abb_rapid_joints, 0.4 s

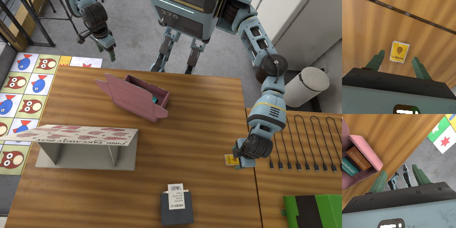R joints 138 46 -99 113 102 -89 81, 469 -205 167, 0 -1 -100, -27 -96 1, 69. L joints 120 47 -102 45 -81 81 -66, 620 525 44, -1 1 -100, 89 46 0, 76. Torso joints 358. Base. Camera 933 274 889, -40 -11 -91, -42 90 8
T_ROB_R: MoveAbsJ [137.6,46.0,-99.5,112.7,101.7,-88.6,80.9], vmax, fine, tool0;
T_ROB_R: g_MoveTo 69.2;
T_ROB_L: MoveAbsJ [119.6,47.2,-102.4,44.5,-81.5,80.8,-66.0], vmax, fine, tool0;
T_ROB_L: g_MoveTo 75.5;
Set_torso [357.8];
Set_base [0.0,0.0,0.0];

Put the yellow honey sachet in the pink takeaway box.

T_ROB_L: MoveAbsJ [116.1,46.2,-102.0,42.7,-81.2,77.8,-67.3], vmax, fine, tool0;
T_ROB_L: g_MoveTo 65.5;
Set_base [0.3,0.0,0.0];
